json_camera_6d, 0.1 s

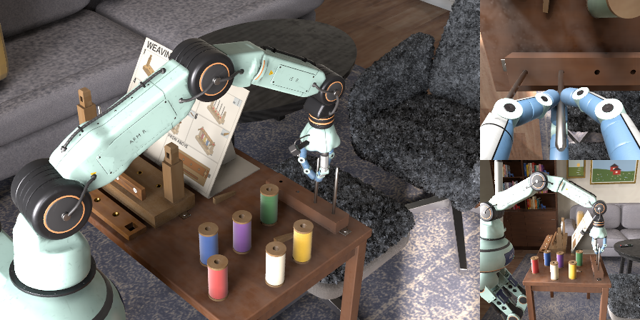R 190 34 1854, 1 81 59, -23 -57 79, 3, tips 0 -9 147, 9 4 148, -9 4 148. Base. Camera 1229, 0 -82 -58
{"arm": {"position": [0.190, 0.034, 1.854], "rotation": [-0.972, 0.144, -0.185, -0.235, -0.570, 0.788], "gripper": 0.003, "thumb": [0.000, -0.009, 0.147], "index": [0.009, 0.004, 0.148], "middle": [-0.009, 0.004, 0.148]}, "base": [0.000, 0.000, 0.000]}

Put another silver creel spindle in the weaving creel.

{"arm": {"position": [0.190, 0.024, 1.848], "rotation": [-0.972, 0.144, -0.185, -0.235, -0.569, 0.788], "gripper": 0.000, "thumb": [0.000, -0.003, 0.144], "index": [-0.005, 0.001, 0.141], "middle": [0.002, 0.003, 0.142]}, "base": [0.000, 0.000, 0.000]}
